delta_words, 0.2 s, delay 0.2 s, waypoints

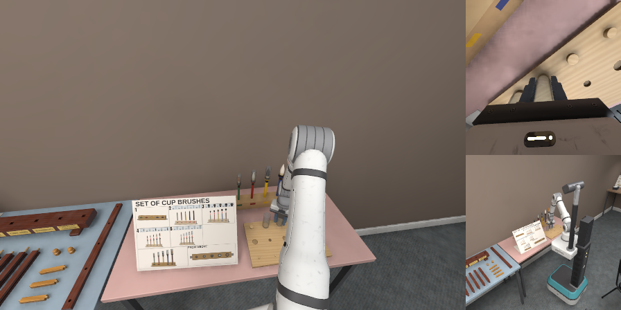R 238 781 556, 0 100 -1, 90 0 -43, 32. Base. Camera 819, 0 56 83, 100 0 0

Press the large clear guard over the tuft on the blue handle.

R right 0 tipaway 0 close 31 B499500500
